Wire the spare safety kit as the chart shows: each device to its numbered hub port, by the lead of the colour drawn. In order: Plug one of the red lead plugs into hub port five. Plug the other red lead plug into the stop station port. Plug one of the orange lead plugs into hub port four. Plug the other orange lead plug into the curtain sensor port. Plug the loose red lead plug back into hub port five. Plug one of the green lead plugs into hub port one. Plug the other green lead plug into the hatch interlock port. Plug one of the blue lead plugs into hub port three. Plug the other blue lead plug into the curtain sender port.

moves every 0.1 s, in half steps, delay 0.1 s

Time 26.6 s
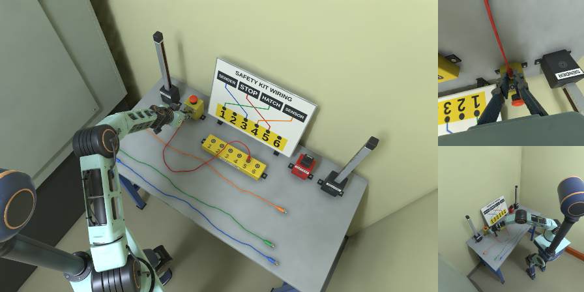C562 R462800445535577554416499555013e413685349

R498498495
hold
hold
R497498497498500499529
hold
hold
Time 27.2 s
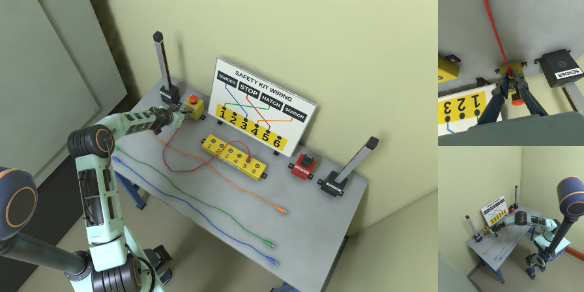C562 R461800445536576554416500555019e410685349

hold
hold
hold
hold
hold
R492484488
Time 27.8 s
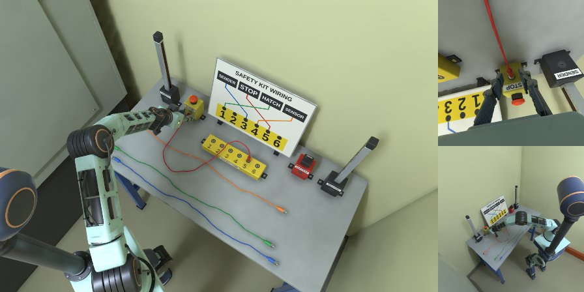C562 R461800444536576554416500555042e410685348

R485466476
R475448463502502501500
R469442458500504504500
R463450464500510515500
R463464475500516524500e555440470
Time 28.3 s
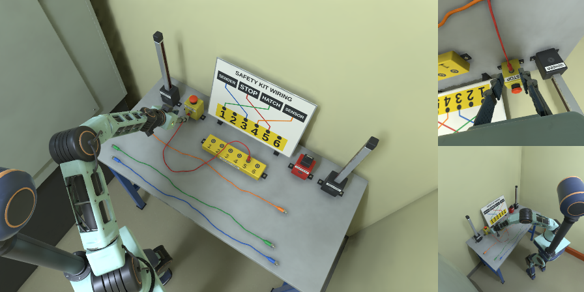C562 R454787435533577554418495557042e407671339

R469482491499518528500e574458482
R473494501500520530500e575478494
R473500506500520535500e571486497
R472498505500520535500e567492497
R472498505501520533500e563496497
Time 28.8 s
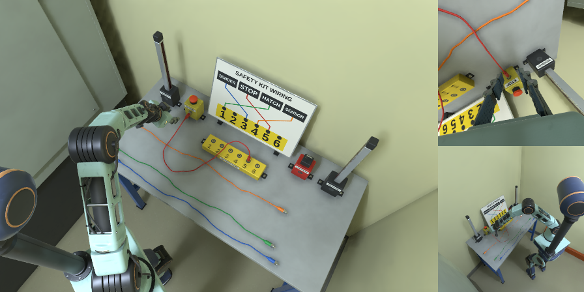C562 R445785435518586548437472573042e425665337

R474500504501520533500e557498499
R474500504501520533500e553500499
R474502504501518533500
R472502503501520533500
R474500504501520533500
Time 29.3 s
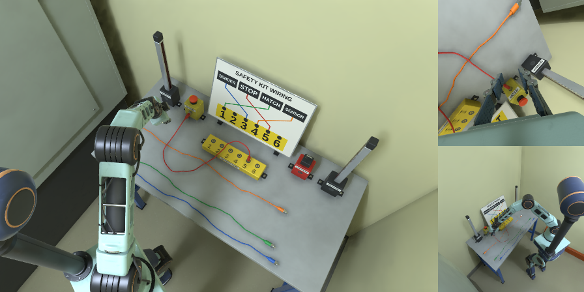C562 R438785436502588547461457582042e438665336

R472500505501520533500
R474500504501520533500
R472502503501520533500
R472504505499518532500
R472506505497518531500
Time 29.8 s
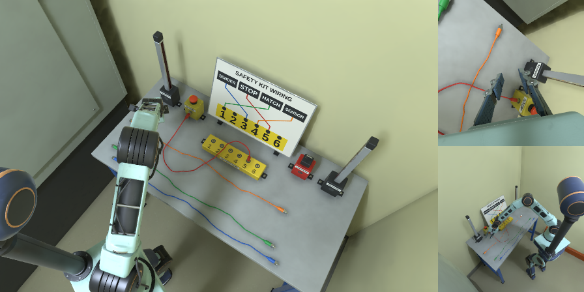C562 R430785437485586548492450586042e449668336

R472510505496518533500
R470512504494518532500
R472514503492518532500
R470518504490516533500
R470520504489516535500
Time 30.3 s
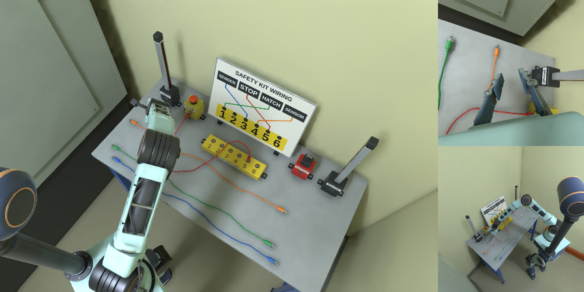C562 R422788438467582547521458588042e460676338

R472522505488516532500
R470524504488514532500
R468526503487514534500
R472526503485514533500
R472524505486512531500
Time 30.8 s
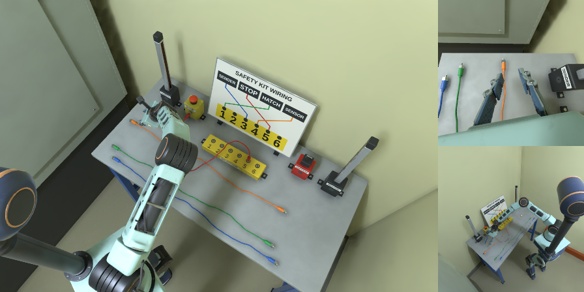C562 R414794439449575542544480588042e469690342

R472522503488512527500
R477520503489510524500
R481516503491508520500
R488512501494506513500
R494504499497504507500
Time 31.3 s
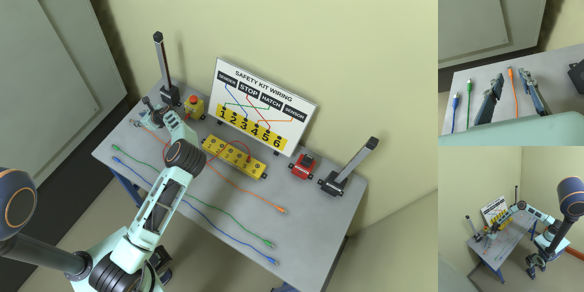C562 R408799440438568540554499584042e472701344

R498502499
R500502500
hold
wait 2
R488514508500500500488
R476528514
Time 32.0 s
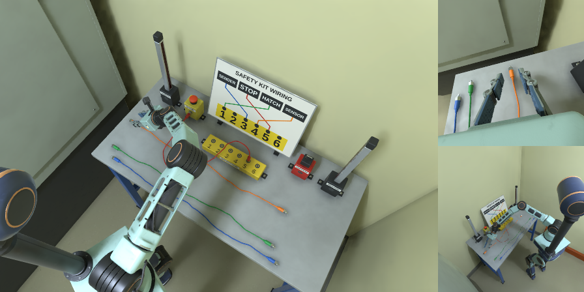C562 R407800440438567540554500584042e472703344

R472540514500502500500
R475542511
R485532509
R494520504
R499510502
